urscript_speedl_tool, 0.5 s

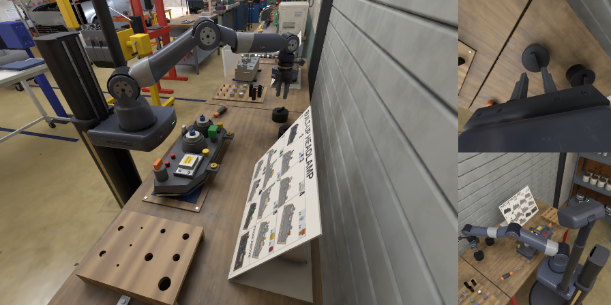R 235 426 958, 0 100 0, 65 0 -76, 30. Base. Camera 1417, -2 63 78, 100 3 0

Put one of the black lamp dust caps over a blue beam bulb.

speedl(in_tool([0.003, -0.002, 0.037, 0.00, 0.00, -0.01]), a=5)
rq_move(187)
set_base([0.000, 0.000, 0.000])
